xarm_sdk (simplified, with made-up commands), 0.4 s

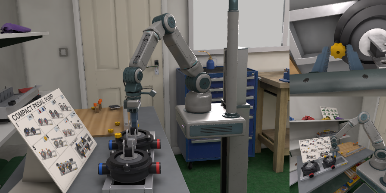R 423 327 977, 0 0 -100, 16 99 0, 33. Base. Camera 434 1627 1399, -5 -97 -22, -100 6 -4
arm.set_servo_cartesian([422.6, 326.8, 976.6, -180.0, 0.2, 171.0])
arm.set_gripper_position(258)
base.move(0.0, 0.0, 0.0)

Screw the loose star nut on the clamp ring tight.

arm.set_servo_cartesian([422.0, 327.0, 977.0, -180.2, 0.5, 171.1])
arm.set_gripper_position(3)
